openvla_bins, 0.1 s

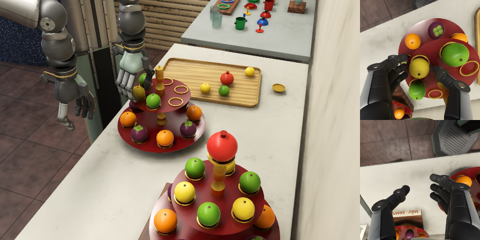R -297 -2 957, 0 77 64, 37 -59 72, 44, tips 0 -31 145, 23 29 146, 0 30 146, -23 29 146. L -133 -95 1060, 1 78 63, 67 -47 58, 54, tips 0 36 145, 23 -35 147, 0 -35 147, -23 -34 146. Base. Camera 1585, 0 -78 -63

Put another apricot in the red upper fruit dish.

128 128 128 128 128 128 89 128 128 128 128 128 128 128 128 128 128 128 128 130 115 124 128 126 126 112 128 128 128 128 128 128 128 127 128 128 127 128 128 128 128
